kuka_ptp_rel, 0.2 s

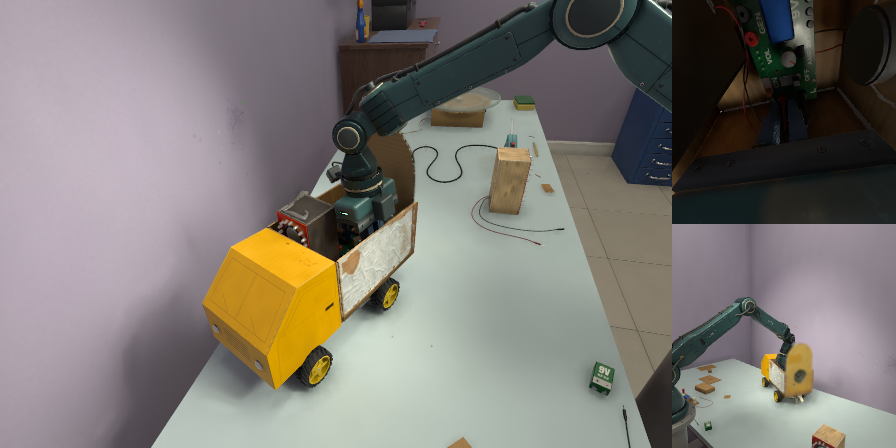R joints 51 51 75 -7 64 -156, 350 -405 136, -6 17 -98, -93 -36 0, 13. Camera 634 40 576, -35 -74 -58, -88 47 -8

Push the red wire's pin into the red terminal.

PTP_REL {A1 -0.07, A2 -1.95, A3 -0.03, A4 0.78, A5 0.51, A6 -0.54}
